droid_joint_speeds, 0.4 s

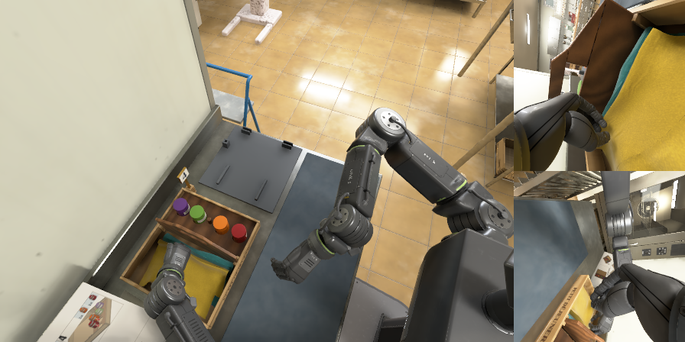R joints 103 22 -84 121 66 -58 7, 429 99 193, 58 6 -81, -4 100 4, 0, tips 12 37 103, 18 44 105, 3 41 105, -10 42 103, -23 43 92. L joints 81 35 -79 55 108 -50 -82, 718 205 58, 51 5 -86, -16 99 -4, 6, tips 13 -30 104, 17 -48 105, 3 -48 105, -10 -47 103, -24 -49 92. Torso joints 668. Base. Camera 391 239 857, 29 -44 -85, -86 -51 -3

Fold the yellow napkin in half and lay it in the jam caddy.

[0.00, 0.00, 0.00, 0.00, 0.00, 0.00, 0.00, 1.00, 0.000, 0.000, 0.000, 0.000, 0.000, 0.000, 0.000, 0.000, 0.000, 0.000, 0.000, 0.000, 0.000, 0.000, 0.000, -0.04, 0.04, -0.06, 0.10, -0.09, 0.00, 0.10, 1.00, 0.000, -0.013, 0.001, 0.000, 0.016, 0.003, 0.000, 0.013, 0.000, 0.000, 0.004, 0.000, 0.000, 0.005, 0.000, 0.000, 0.000, 0.000, 0.000]
